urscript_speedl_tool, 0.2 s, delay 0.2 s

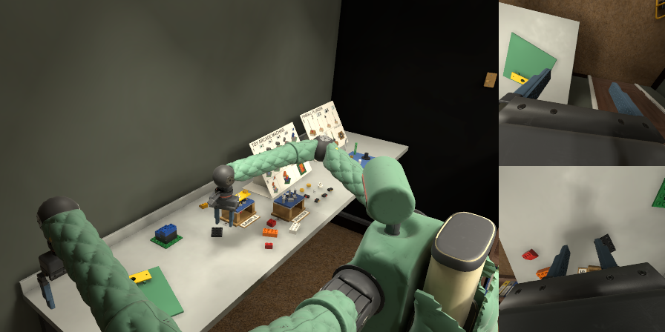R -86 900 1377, -1 100 1, -95 -1 30, 48. L -409 691 754, 0 100 0, -64 0 -77, 110. Base. Camera 1009, 1 43 90, 100 -2 0

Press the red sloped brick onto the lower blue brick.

speedl(in_tool([-0.037, -0.229, 0.054, 0.00, 0.01, -0.33]), a=5) # right
rq_move(145) # right
speedl(in_tool([-0.001, 0.002, 0.002, 0.00, 0.00, 0.00]), a=5) # left
rq_move(0) # left
set_base([0.000, 0.000, 0.00])
